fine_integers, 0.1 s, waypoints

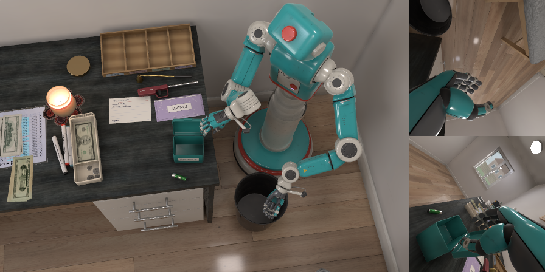R 438 -84 909, 35 -21 -91, 79 -47 40, 28, tips 10 12 82, 14 50 83, 3 50 83, -8 51 80, -18 52 72. L 477 225 693, 95 32 -3, -4 22 97, 30, tips 9 -11 82, 14 -51 83, 3 -51 83, -8 -52 80, -19 -53 72. Camera 912 260 2253, -31 -24 -92, -61 79 0
43827,-8404,90875,24023,13692,2864,2846,976,1158,8213,1390,5004,8301,262,4983,8255,-825,5081,8050,-1792,5215,7176,47704,22500,69339,8639,15374,12623,3003,945,-1113,8201,1386,-5104,8293,267,-5107,8282,-825,-5166,8031,-1862,-5301,7240

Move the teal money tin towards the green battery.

43953,-8368,90885,24019,13690,2863,2819,983,1140,8214,1388,5019,8303,263,5065,8194,-826,5072,8050,-1767,5302,7168,47724,22498,69261,8641,15376,12619,2984,949,-1088,8204,1385,-5081,8315,266,-5102,8285,-827,-5151,8029,-1860,-5297,7242
